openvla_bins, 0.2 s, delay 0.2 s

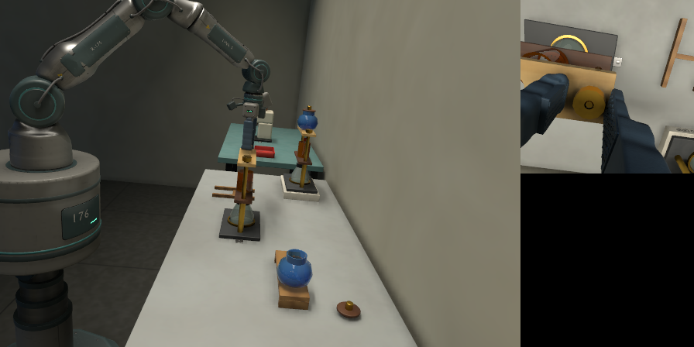R -39 -97 1347, -10 95 29, 12 -27 95, 38. Base. Camera 557, 10 -95 -29

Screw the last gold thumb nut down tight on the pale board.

124 128 125 136 45 102 108 128 128 128
